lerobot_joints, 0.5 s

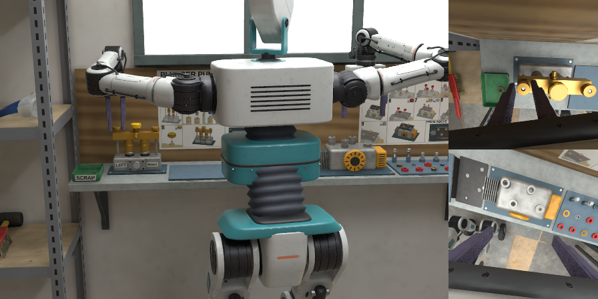R joints 13 100 7 122 -70 102 -147, 311 -402 221, 0 0 -100, 0 -100 0, 128. L joints 95 53 -85 65 -91 99 -164, 545 433 162, 0 0 -100, 6 -100 0, 34. Torso joints 327. Base. Camera -1679 457 631, 95 -18 -25, -19 -98 -1
{"right_j1.pos": 13.0, "right_j2.pos": 100.2, "right_j3.pos": 7.4, "right_j4.pos": 121.7, "right_j5.pos": -70.4, "right_j6.pos": 101.8, "right_j7.pos": -146.8, "right_grip.pos": 100, "left_j1.pos": 95.0, "left_j2.pos": 53.1, "left_j3.pos": -84.9, "left_j4.pos": 65.5, "left_j5.pos": -91.1, "left_j6.pos": 99.4, "left_j7.pos": -164.1, "left_grip.pos": 27, "t1.pos": 326.9, "forward.pos": 0.0, "left.pos": 0.0, "turn_left.pos": 0.0}

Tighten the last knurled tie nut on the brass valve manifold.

{"right_j1.pos": 13.0, "right_j2.pos": 100.2, "right_j3.pos": 7.5, "right_j4.pos": 121.7, "right_j5.pos": -70.4, "right_j6.pos": 101.8, "right_j7.pos": -146.8, "right_grip.pos": 100, "left_j1.pos": 94.7, "left_j2.pos": 53.1, "left_j3.pos": -84.4, "left_j4.pos": 65.5, "left_j5.pos": -91.4, "left_j6.pos": 99.6, "left_j7.pos": -141.7, "left_grip.pos": 27, "t1.pos": 326.8, "forward.pos": -0.1, "left.pos": 0.0, "turn_left.pos": 0.0}
